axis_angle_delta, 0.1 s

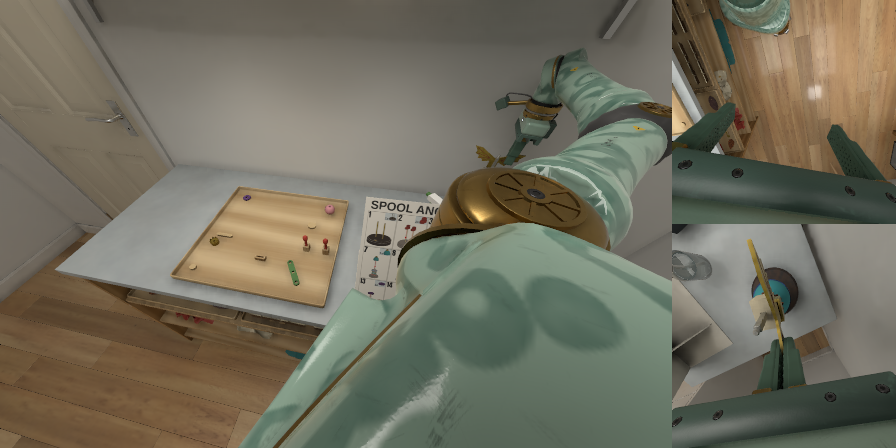R 14 -810 246, -1 1 -100, 15 -99 -1, 2. L 349 264 376, 0 0 -100, 0 100 0, 110. Base. Head -55 48. Camera 96 -65 599, 38 -55 -74, -82 -57 0

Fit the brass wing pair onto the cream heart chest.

right position: 0.0 0.0 -0.5; rotation: -0.85 0.48 -0.22 0.1; gripper: 0.0
left position: 0.0 0.0 0.0
base: 0.0 0.0 0.0
